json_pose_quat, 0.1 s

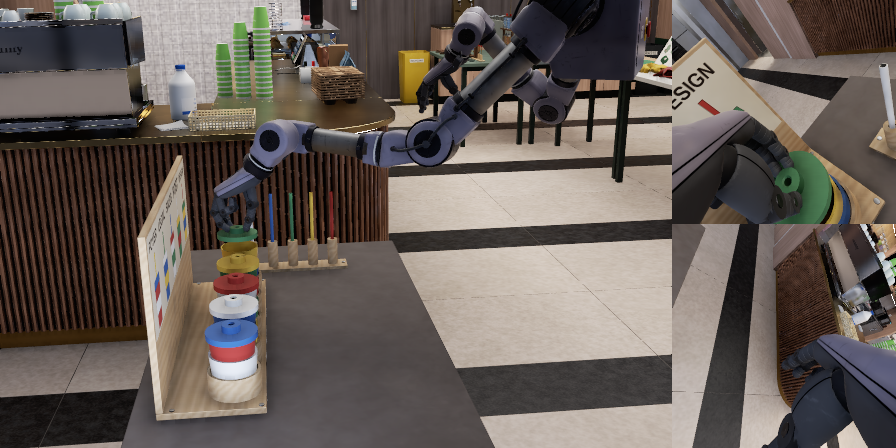R 420 -300 335, -12 -29 -95, 99 -8 -10, 96, tips 15 -12 123, 26 105 124, 5 106 125, -16 106 122, -40 102 103. L 676 351 165, 0 0 -100, -99 -17 0, 24, tips 15 -28 124, 22 -67 125, 5 -67 125, -12 -43 56, -28 -40 51. Base. Camera -201 1726 670, 40 -86 -30, -91 -42 -2
{"right": {"position": [0.420, -0.300, 0.335], "rotation": [0.063, 0.722, 0.674, -0.145], "gripper": 0.096, "thumb": [0.015, -0.012, 0.123], "index": [0.026, 0.105, 0.124], "middle": [0.005, 0.106, 0.125], "ring": [-0.016, 0.106, 0.122], "little": [-0.040, 0.102, 0.103]}, "left": {"position": [0.676, 0.351, 0.165], "rotation": [0.002, 0.765, -0.644, 0.000], "gripper": 0.024, "thumb": [0.015, -0.028, 0.124], "index": [0.022, -0.067, 0.125], "middle": [0.005, -0.067, 0.125], "ring": [-0.012, -0.043, 0.056], "little": [-0.028, -0.040, 0.051]}, "base": [0.000, 0.000, 0.000]}

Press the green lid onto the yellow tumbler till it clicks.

{"right": {"position": [0.421, -0.299, 0.335]}, "left": {"position": [0.677, 0.352, 0.158], "rotation": [0.022, 0.765, -0.644, -0.010], "gripper": 0.010, "thumb": [0.016, -0.040, 0.120], "index": [0.021, -0.061, 0.124], "middle": [0.005, -0.062, 0.123], "little": [-0.027, -0.040, 0.051]}}
